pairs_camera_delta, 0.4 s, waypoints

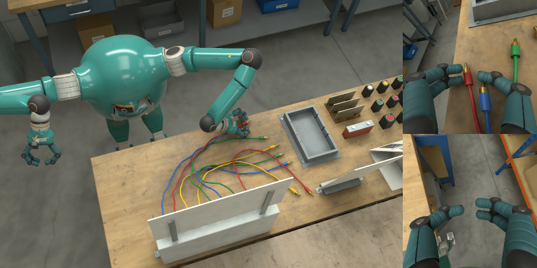R -575 110 1423, -13 89 43, -98 -5 -19, 18, tips 0 -18 129, 12 17 131, -12 17 130. L 201 -47 1731, 74 -2 67, 26 93 -25, 22, tips 0 20 129, 12 -19 131, -12 -19 131. Base. Camera 2390, 0 -50 -87

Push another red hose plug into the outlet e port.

R: position x=+0 y=+0 z=+0 grip=+1 thumb thumb_x=+0 thumb_y=+0 thumb_z=+0 index index_x=+0 index_y=+0 index_z=+0 middle middle_x=+0 middle_y=+0 middle_z=+0 | L: position x=-5 y=+1 z=+1 rotation rx=+0.0 ry=-0.1 rz=+0.1 grip=-3 thumb thumb_x=+0 thumb_y=-2 thumb_z=+1 index index_x=+0 index_y=+3 index_z=+0 middle middle_x=+0 middle_y=+2 middle_z=+0 | base forward=+0 left=+0 turn_left=+0.0
